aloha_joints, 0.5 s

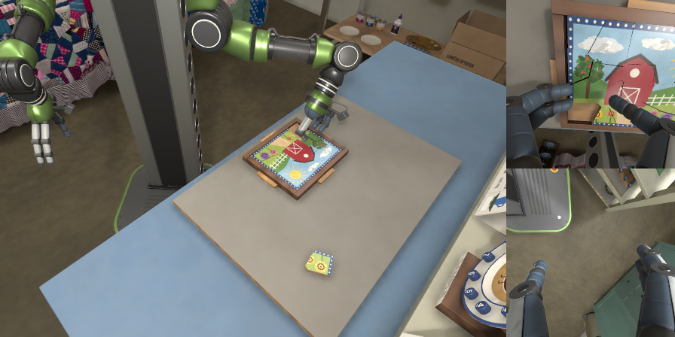R joints -8 -30 110 1 -106 1, 237 -196 834, 24 4 -97, 96 12 24, 126, tips 0 -75 146, 12 74 147, -12 74 147. L joints 87 -4 92 33 -112 58, 154 524 857, 0 0 -100, 75 -66 0, 47, tips 0 33 130, 12 -31 131, -12 -31 131. Torso joints 766. Base. Camera 848 351 1496, -65 1 -76, -4 100 5
[1.513, -0.073, 1.605, 0.576, -1.950, 1.007, 0.37, 0.000, 0.033, 0.130, 0.012, -0.031, 0.131, -0.012, -0.031, 0.131, -0.144, -0.530, 1.924, 0.016, -1.848, 0.020, 1.00, 0.000, -0.075, 0.146, 0.012, 0.074, 0.147, -0.012, 0.074, 0.147, 0.766, 0.000, 0.000, 0.000]

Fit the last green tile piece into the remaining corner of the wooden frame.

[1.129, 0.008, 1.548, 0.687, -1.700, 1.394, 0.37, 0.000, 0.033, 0.130, 0.012, -0.032, 0.131, -0.012, -0.032, 0.131, -0.143, -0.530, 1.924, 0.016, -1.848, 0.020, 1.00, 0.000, -0.075, 0.146, 0.012, 0.074, 0.147, -0.012, 0.074, 0.147, 0.766, 0.000, 0.000, 0.000]
